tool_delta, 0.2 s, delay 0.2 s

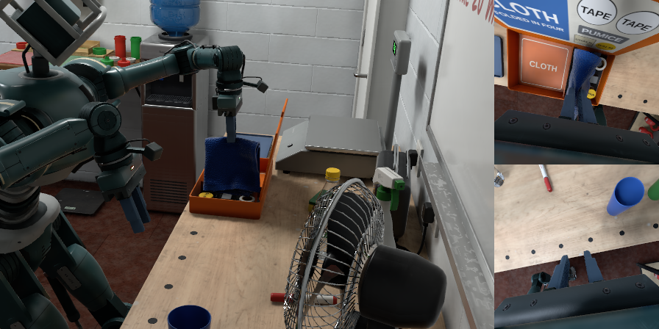R -178 545 1037, 33 94 -4, -13 1 -99, 28. L -18 548 1539, 7 100 -2, -15 -1 -99, 8. Base. Camera 1612, 2 38 93, 100 -4 0

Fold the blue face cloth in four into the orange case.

R500500500 L496419540491500499496 B500500500
